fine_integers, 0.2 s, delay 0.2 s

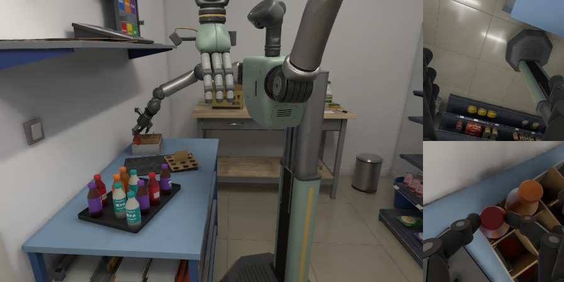R 681 -596 145, 52 -38 -76, -59 -81 0, 25, tips 0 -23 145, 23 77 145, 0 19 147, -23 78 145. L 386 456 541, 0 0 -100, 0 -100 0, 126, tips 0 76 145, 23 -74 147, 0 -74 147, -23 -74 147. Base. Camera 504 1093 636, -16 -93 -32, -98 18 -1
68116,-59595,14522,26305,-8505,9593,2470,0,-2311,14471,2303,7750,14509,0,1929,14666,-2303,7802,14496,38572,45554,54133,-31406,-3,-45,12610,0,7574,14486,2303,-7407,14654,0,-7407,14654,-2303,-7407,14654,0,0,0

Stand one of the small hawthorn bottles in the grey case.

68045,-58318,18736,26420,-8299,9647,4798,0,-3440,14473,2303,9533,13573,0,3199,14667,-2303,9300,13652,38563,45559,54145,-31410,-3,-45,12610,0,7574,14486,2303,-7407,14654,0,-7407,14654,-2303,-7407,14654,-6,-16,0
